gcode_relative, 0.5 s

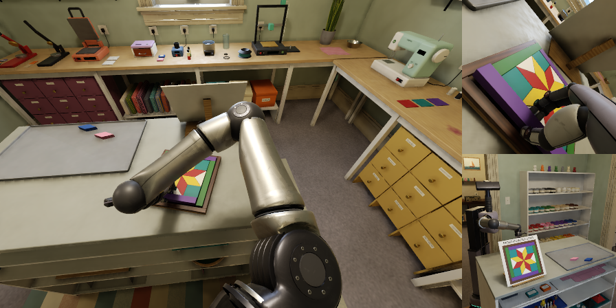R 449 -157 41, 0 -3 -100, 51 -86 3, 16, tips 13 24 104, 20 53 105, 5 53 105, -8 36 47. Base. Head -50 47. Camera 102 -63 556, 44 -52 -73, -77 -64 0

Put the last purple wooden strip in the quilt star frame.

G91 G1 X0.0 Y0.0 Z0.0 A0.0 B0.0 C0.0 S22.2
M100 (thumb) -0.1 -15.2 4.0
M100 (index) 1.0 10.1 2.2
M100 (middle) 0.8 9.0 3.2
